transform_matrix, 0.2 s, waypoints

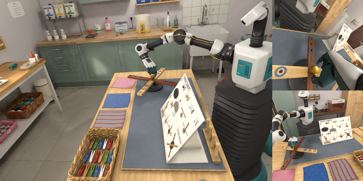R 414 -524 129, -2 2 -100, -7 100 2, 28, tips 14 17 124, 15 77 125, 7 44 74, -10 40 65, -22 40 59. Base. Camera 1118 563 770, -38 -77 -51, -86 50 -10
matrix: -0.997 -0.074 -0.021 0.414 -0.074 0.997 0.019 -0.524 0.019 0.021 -1.000 0.129; gripper: 0.028; thumb: 0.014 0.017 0.124; index: 0.015 0.077 0.125; middle: 0.007 0.044 0.074; ring: -0.010 0.040 0.065; little: -0.022 0.040 0.059
base: 0.000 0.000 0.000

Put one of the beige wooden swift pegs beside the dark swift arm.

matrix: -0.997 -0.073 -0.021 0.415 -0.073 0.997 0.019 -0.523 0.020 0.020 -1.000 0.154; gripper: 0.020; thumb: 0.014 0.022 0.124; index: 0.015 0.071 0.125; middle: 0.006 0.044 0.073; ring: -0.010 0.040 0.066
base: 0.000 -0.001 0.000
